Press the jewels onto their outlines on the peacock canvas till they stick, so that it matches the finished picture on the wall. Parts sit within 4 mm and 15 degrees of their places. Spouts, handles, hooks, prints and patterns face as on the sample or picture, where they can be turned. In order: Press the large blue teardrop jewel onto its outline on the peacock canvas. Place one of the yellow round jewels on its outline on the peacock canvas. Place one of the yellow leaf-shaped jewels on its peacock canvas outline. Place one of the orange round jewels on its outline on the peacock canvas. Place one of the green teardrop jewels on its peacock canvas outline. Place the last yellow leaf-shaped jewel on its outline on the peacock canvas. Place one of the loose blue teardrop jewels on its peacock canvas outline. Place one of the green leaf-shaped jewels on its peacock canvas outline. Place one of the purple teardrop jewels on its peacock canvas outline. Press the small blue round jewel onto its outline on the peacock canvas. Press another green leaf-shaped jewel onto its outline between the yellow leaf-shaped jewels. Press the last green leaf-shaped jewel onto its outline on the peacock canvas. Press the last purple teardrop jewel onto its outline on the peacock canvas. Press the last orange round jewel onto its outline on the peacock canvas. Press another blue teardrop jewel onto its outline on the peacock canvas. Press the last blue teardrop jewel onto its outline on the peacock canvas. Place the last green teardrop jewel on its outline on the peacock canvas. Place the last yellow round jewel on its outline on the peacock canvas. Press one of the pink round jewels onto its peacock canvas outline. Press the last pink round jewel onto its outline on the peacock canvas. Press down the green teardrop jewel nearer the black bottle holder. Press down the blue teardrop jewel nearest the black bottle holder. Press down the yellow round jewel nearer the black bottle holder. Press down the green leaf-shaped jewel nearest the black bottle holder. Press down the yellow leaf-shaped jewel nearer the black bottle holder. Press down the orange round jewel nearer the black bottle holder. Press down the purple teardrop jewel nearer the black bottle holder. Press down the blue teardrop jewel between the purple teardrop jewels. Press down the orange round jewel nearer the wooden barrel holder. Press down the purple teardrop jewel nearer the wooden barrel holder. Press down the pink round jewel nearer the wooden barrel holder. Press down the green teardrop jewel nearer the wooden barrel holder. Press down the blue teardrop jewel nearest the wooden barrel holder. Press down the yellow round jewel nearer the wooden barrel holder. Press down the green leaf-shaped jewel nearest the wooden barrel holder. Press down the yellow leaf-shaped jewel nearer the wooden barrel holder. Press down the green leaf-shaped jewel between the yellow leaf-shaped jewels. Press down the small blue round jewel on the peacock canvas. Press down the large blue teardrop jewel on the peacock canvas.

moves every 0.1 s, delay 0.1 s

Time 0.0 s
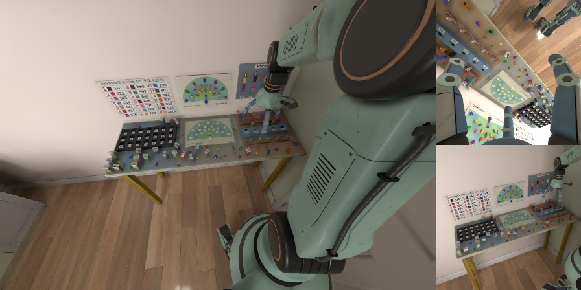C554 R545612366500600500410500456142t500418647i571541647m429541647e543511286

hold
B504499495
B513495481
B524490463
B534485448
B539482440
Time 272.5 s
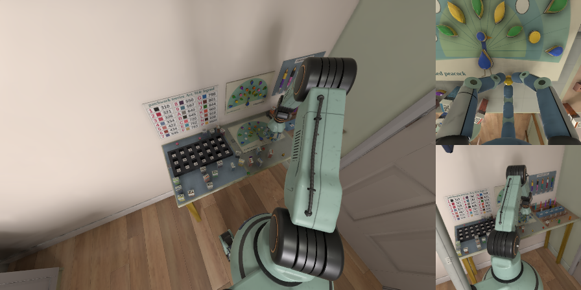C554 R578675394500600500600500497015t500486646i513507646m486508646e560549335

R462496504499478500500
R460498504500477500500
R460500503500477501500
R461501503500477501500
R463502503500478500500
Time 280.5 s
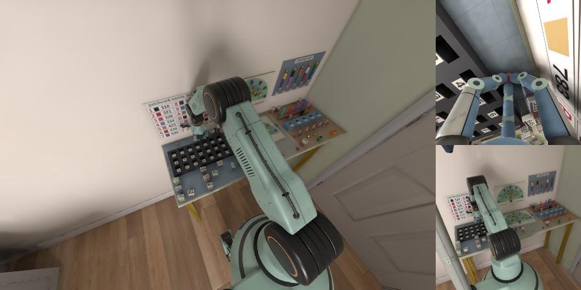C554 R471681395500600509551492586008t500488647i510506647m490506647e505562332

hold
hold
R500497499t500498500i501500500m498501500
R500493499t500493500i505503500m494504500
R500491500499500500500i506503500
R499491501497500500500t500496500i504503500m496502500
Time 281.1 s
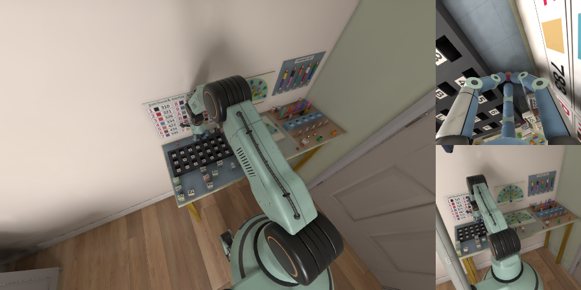C554 R471679394500600508551493586017t500483647i514508647m486508647e505560331

R499494502496501500500
R500496502497501500500
R500498501497500500500
hold
R500501500499501500500
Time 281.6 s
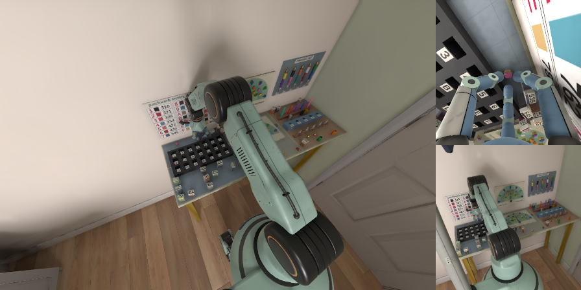C554 R470676395501600502552498586020t500482647i515509647m484509647e506562332

R500500500499501500500
hold
hold
R500503501500497500500
R501506501499495501500
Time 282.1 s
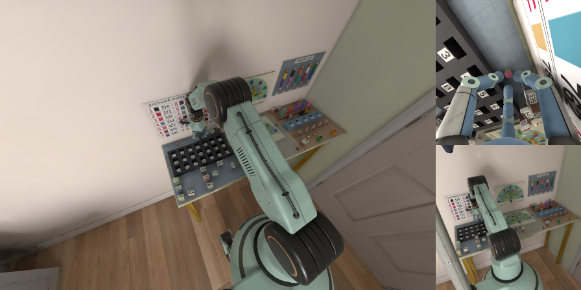C554 R470677395501600502551498586020t500482647i515509647m484509647e505563333

R501510500499496501500
R501513500499497500500
R500511500499498500500
R500507500
R500503500
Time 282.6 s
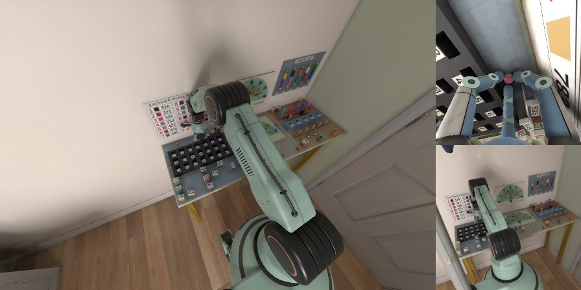C554 R471682395500600500546500589019t500483646i515509647m484509647e505566334

R500503500i501500500
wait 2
R500501499t500503500i497498500m504498500
Rt500502499i497498498m504498498
Rt500502499i496498498
R500501500t500502499m503498498
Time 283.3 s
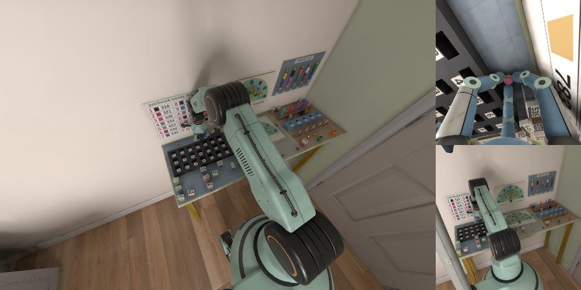C554 R471682395500600500547500589015t500485646i513507646m486508646e505566334

Ri497499499m503499499
hold
R500501500
hold
hold
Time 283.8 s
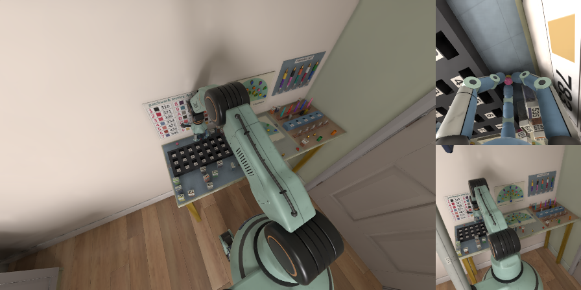C554 R471682395500600500546500589015t500485646i513507646m486508646e505567334

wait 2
R500500500
R500498500
R500497500
R500497500
R500497500
R500497500
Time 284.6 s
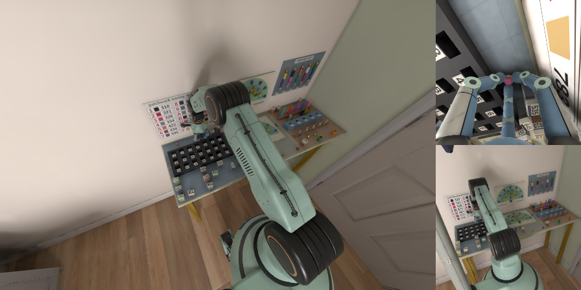C554 R471681395500600500546500589015t500485646i513507646m486508646e506566334

hold
hold
hold
R500497499501500500500
R501492498502501501500
R503487497503500501500
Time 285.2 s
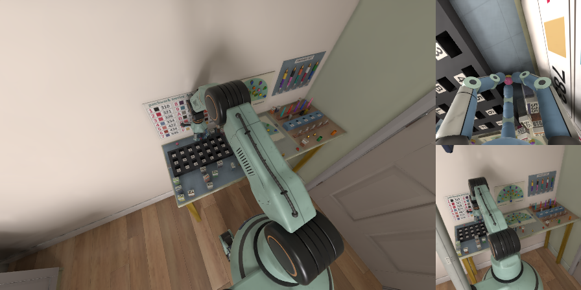C554 R471680395499600501547499588015t500485646i513507646m486508646e506563333

R506482497503497501500
R512477499501493500500
R520474502500491499500
R533478505499494500500
R545487507
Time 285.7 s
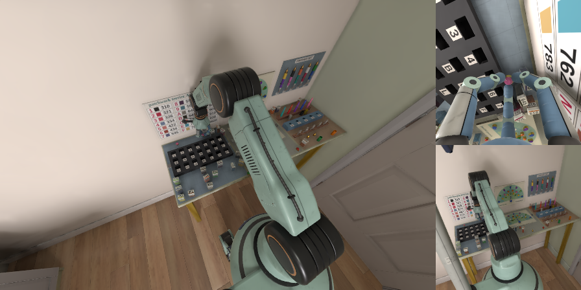C554 R478668395498600504538497593015t500485646i513507646m486508646e513552330

R554492511498499499500
R559496513498498497500
R561499516498499498500
R561500519498501500500
R562501520499503500500
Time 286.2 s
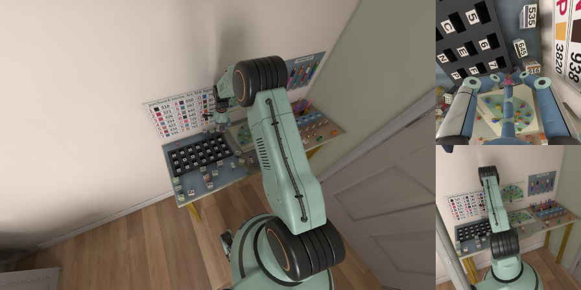C554 R509665402500600500536500593015t500485646i513507646m486508646e528550334

R563501521
R561501520500501499500
R561500521500501499500
R561501520
R562501519i498498499m502498499
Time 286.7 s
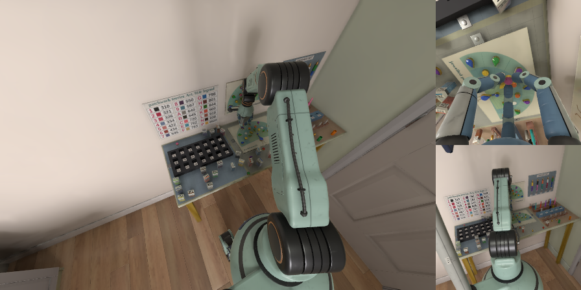C554 R548666416500600499539501592015t500485646i513507646m486508646e546557341

R556504515500498500500
R549508512500497500500
R536517508500498499500
R523523504
R512519501
